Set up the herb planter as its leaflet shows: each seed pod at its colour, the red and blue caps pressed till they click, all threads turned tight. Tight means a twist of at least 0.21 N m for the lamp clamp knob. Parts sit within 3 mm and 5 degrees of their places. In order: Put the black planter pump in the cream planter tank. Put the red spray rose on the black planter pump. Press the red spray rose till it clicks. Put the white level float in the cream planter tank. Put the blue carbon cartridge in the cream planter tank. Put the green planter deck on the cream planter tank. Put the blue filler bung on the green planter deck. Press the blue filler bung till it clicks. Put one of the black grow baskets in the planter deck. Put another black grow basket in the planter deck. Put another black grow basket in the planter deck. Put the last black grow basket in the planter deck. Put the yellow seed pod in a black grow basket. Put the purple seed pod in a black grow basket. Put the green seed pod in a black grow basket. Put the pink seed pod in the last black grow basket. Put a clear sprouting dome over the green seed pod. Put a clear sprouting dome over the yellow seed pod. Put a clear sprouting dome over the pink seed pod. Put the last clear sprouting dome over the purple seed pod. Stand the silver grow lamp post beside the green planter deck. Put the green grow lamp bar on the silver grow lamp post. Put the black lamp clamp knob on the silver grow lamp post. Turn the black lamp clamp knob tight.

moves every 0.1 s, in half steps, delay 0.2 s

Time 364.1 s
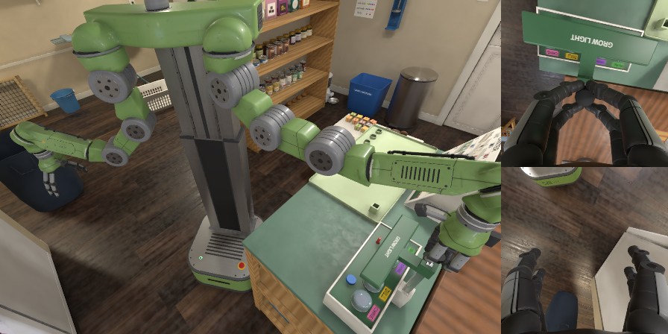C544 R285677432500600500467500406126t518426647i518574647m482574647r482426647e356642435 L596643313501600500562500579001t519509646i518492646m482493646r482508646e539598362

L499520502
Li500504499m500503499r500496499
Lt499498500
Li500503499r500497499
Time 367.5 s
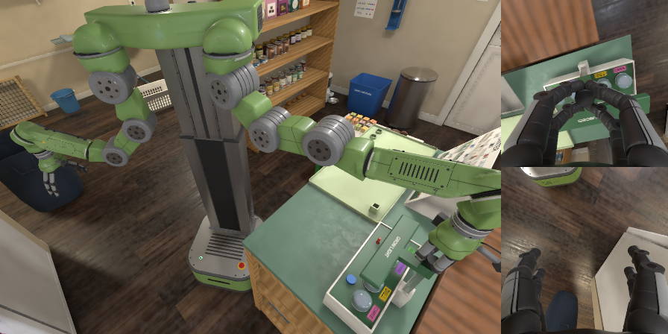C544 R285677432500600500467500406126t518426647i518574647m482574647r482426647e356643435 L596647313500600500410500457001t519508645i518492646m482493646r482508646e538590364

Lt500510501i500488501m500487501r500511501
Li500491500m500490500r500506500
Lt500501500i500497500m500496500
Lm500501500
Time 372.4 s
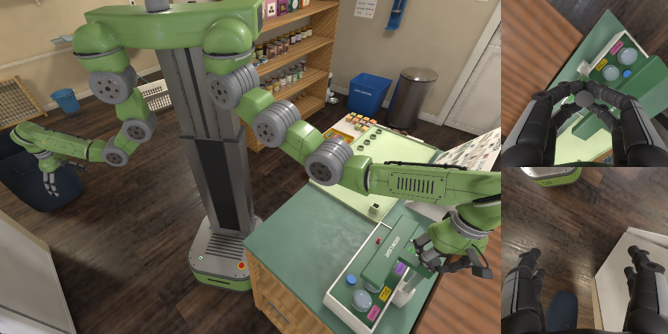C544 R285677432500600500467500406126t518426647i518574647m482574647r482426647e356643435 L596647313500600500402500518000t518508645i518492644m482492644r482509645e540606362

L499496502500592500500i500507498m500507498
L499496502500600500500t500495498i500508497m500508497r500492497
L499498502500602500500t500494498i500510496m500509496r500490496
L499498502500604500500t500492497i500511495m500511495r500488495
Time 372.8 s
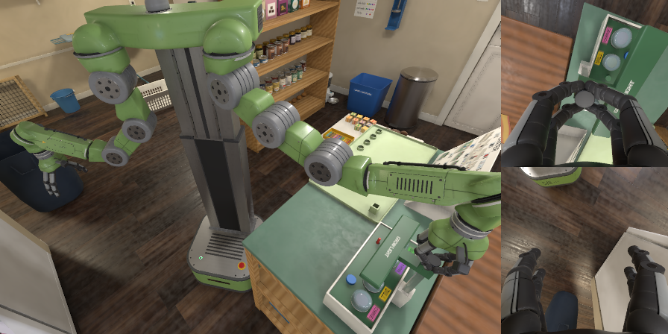C544 R285677432500600500467500406126t518426647i518574647m482574647r482426647e356643435 L596648313501600500433501574000t519508645i518493644m482494644r482508645e540606362

L499496502500604500500i500512495r500488495
L499496502502602500500
L499496504501602498500
L499496502500602500500t499494498i500510496m500509497r500490496
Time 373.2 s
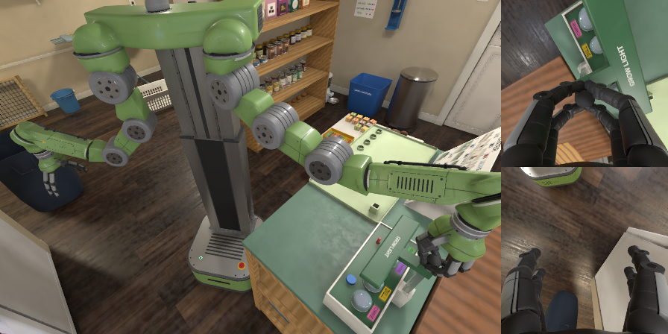C544 R285677432500600500467500406126t518426647i518574647m482574647r482426647e356643435 L596648313500600500505500600000t519506645i518493644m482495644r482506644e540605362

L499496502500604500500t499495498i500509496m500508497r500491496
L499496502500604500500i500508497m500506497r500492497
L497498503500604500500t499497499i500506498m500504498r500494498
L499498502500602500500t499499500i500504499m500502499r500497499
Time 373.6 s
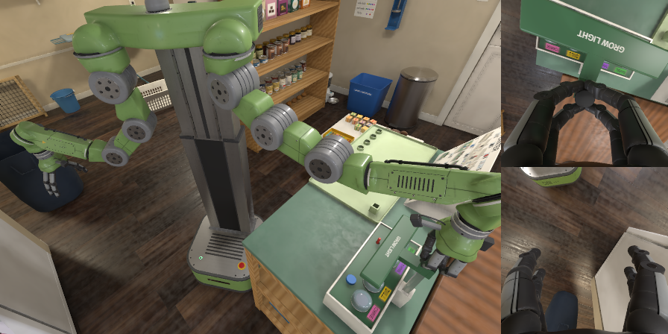C544 R285677432500600500467500406126t518426647i518574647m482574647r482426647e356643435 L596648313500600500573500568000t519506645i518493645m482495645r482507645e539603362

L499498502500602498500t499500500i500502499m500501500r500498499
L499498502500602498500t499500500i500502500m500500501r500499500
L499498502502604500500t499500500i500501500r500499500e496496501
L499498502502604500500i500501500m500499500
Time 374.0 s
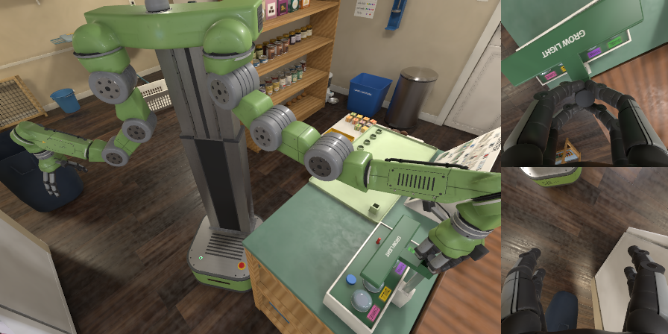C544 R285677432500600500467500406126t518426647i518574647m482574647r482426647e356643435 L596647313501600499600499497000t519508646i518492646m482493645r482508645e539602363

L499498502500602500500m500499500r500499500
L499498502500602500500i500501500r500499500
L499498504500602498500i500499500r500501500
L499498504500604498500m500499500
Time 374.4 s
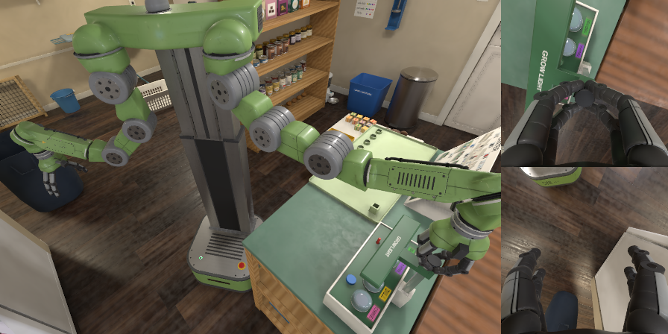C544 R285677432500600500467500406126t518426647i518574647m482574647r482426647e356643435 L596647313500600500570500428000t519508646i518492646m482493646r482508646e539600363

L499498502500604500500t500501500
L499498502500602500500
L499498502500602500500
L499498502500604500500t499500500i500501500r500499500
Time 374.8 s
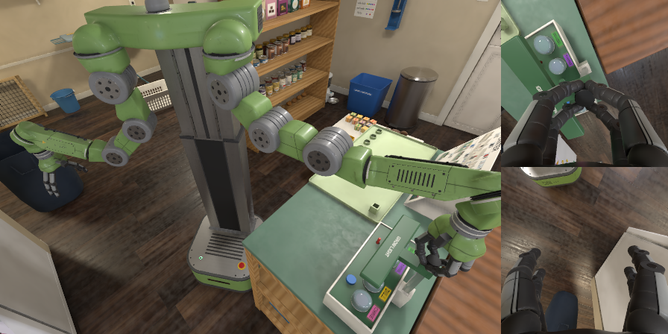C544 R285677432500600500467500406126t518426647i518574647m482574647r482426647e356643435 L596647313500600500499500400001t519508646i518491646m482493645r482509646e538597363

L499498502500604500500t499498500i500503499m500501500r500497499
L499498502500602498500i500504499m500502500r500496499
L499498502500590498500i500503499r500497499
L499498502500552500500i500502500m500501500r500498500
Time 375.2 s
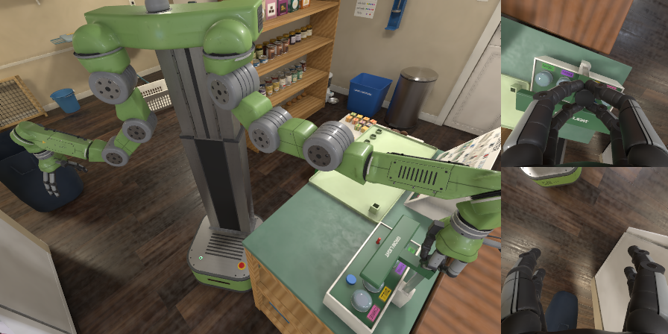C544 R285677432500600500467500406126t518426647i518574647m482574647r482426647e356643435 L596647313500600500436500423000t519507646i518491646m482493645r482508646e538593364

Lr500499500
Lt499500500m500499500
Li500501500r500499500
hold
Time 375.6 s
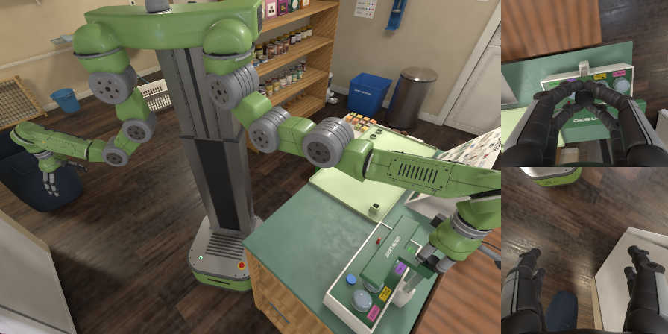C544 R285677432500600500467500406126t518426647i518574647m482574647r482426647e356643435 L596647313501600500415500447000t519507646i518491646m482493646r482508646e538592364

Lt500504500i500497500m500496500r500503500
Lt500510500i500491500m500490501r500509500
Lt500512500i500489500m500488501r500512500
Lt500510501i500490501m500490501r500511501
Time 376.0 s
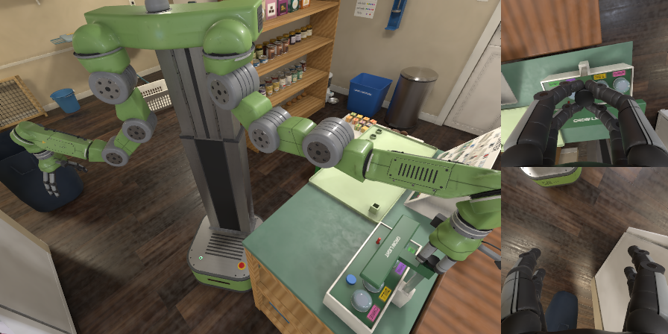C544 R285677432500600500467500406126t518426647i518574647m482574647r482426647e356643435 L596647313501600500415500447007t519511646i518489646m482489646r482511646e538592364

Li500495500r500506500
Lt500501500m500498500r500502500
hold
L499498502500488500500
